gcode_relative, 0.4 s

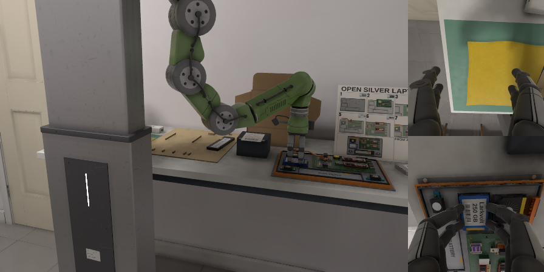R 323 -497 840, 0 0 -100, 100 3 0, 38, tips 18 -28 146, 18 26 146, -18 26 147, -18 -31 146. L 405 386 934, 0 0 -100, 5 -100 0, 126, tips 18 74 147, 18 -74 147, -18 -74 147, -18 74 147. Base. Camera -844 -563 1220, 91 32 -26, 33 -94 1

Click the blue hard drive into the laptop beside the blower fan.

T1 G91 G1 X-1.1 Y1.5 Z-13.1 A0.0 B0.0 C0.0 S23.2
T2 G91 G1 X-0.4 Y1.2 Z-0.3
